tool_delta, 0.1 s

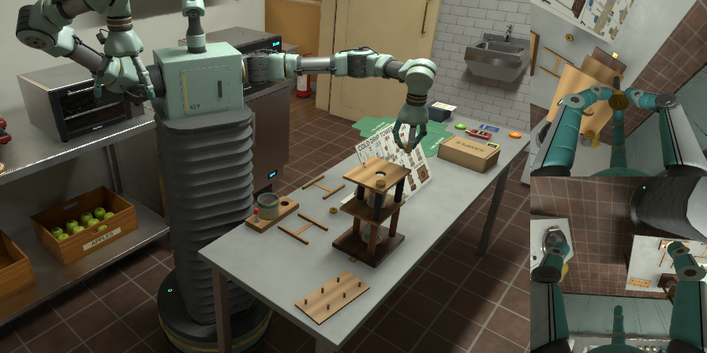R -354 394 1130, 0 100 0, 92 0 38, 142, tips 0 -82 147, 71 41 147, -71 41 147. L 453 653 1294, -1 100 1, 94 0 33, 22, tips 0 19 146, 16 -9 146, -18 -11 145. Base. Camera 1001, 0 51 86, 100 1 0

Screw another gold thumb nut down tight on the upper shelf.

R500500500500500500500 L489490499500500442485t501473483i467520474m530520477 B500500500
